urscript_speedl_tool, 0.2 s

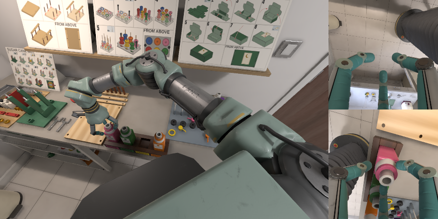R -286 530 323, 3 100 0, 45 -1 89, 56, tips 0 -34 146, 31 18 146, -33 20 146. L -486 107 -38, 0 100 0, 88 0 47, 40, tips 0 28 146, 24 -14 146, -24 -14 146. Head -25 50. Camera 691, 0 77 64, 100 0 0

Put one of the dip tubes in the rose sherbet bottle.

speedl(in_tool([-0.002, 0.000, -0.014, 0.00, 0.00, 0.00]), a=5) # right
rq_move(160) # right
set_thumb([0.000, 0.000, 0.000]) # right
set_index([0.000, 0.000, 0.000]) # right
set_middle([0.005, -0.005, 0.000]) # right
speedl(in_tool([0.000, 0.000, 0.000, 0.00, 0.00, 0.00]), a=5) # left
rq_move(183) # left
set_thumb([0.000, 0.000, 0.000]) # left
set_index([0.000, 0.000, 0.000]) # left
set_middle([0.000, 0.000, 0.000]) # left
set_head([0.00, 0.00])
